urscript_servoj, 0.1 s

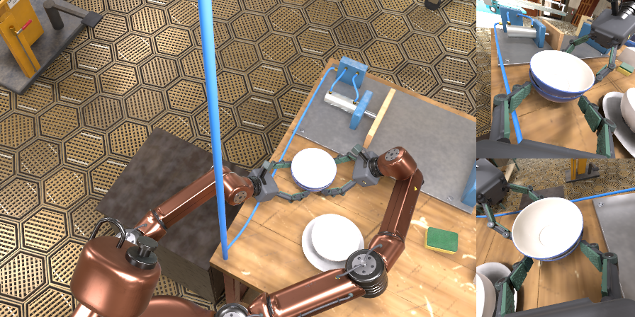R joints 112 114 -119 56 -26 90 -99, 507 -675 957, 36 54 -76, 83 -56 0, 110. L joints 110 -14 -56 36 -90 38 -16, 532 -565 954, 14 -86 -49, -99 -17 0, 110. Torso joints 205. Camera -137 -175 2485, 46 -13 -88, -28 -96 0
servoj([1.9505, 1.9910, -2.0790, 0.9788, -0.4590, 1.5718, -1.7240]) # right
rq_move(51) # right
servoj([1.9183, -0.2456, -0.9850, 0.6314, -1.5752, 0.6555, -0.2855]) # left
rq_move(51) # left
set_torso([0.205])

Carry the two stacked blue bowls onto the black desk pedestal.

servoj([1.9501, 1.9892, -2.0794, 0.9783, -0.4568, 1.5753, -1.7294]) # right
rq_move(52) # right
servoj([1.9193, -0.2548, -0.9831, 0.6194, -1.5727, 0.6525, -0.2940]) # left
rq_move(52) # left
